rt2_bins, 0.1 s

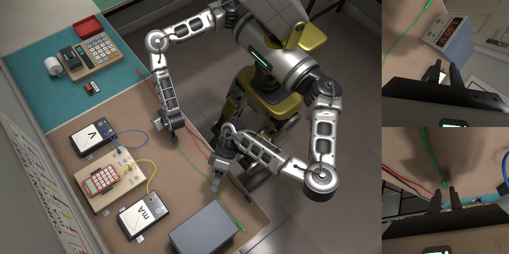R 420 -195 34, 0 -64 -77, 100 0 0, 21. L 454 219 192, 57 39 -72, 60 40 69, 22. Base. Camera 703 400 1182, -28 -37 -89, -81 59 1

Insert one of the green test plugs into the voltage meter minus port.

0 128 126 123 128 128 128 207 128 128 128 128 128 128 205 128 128 128
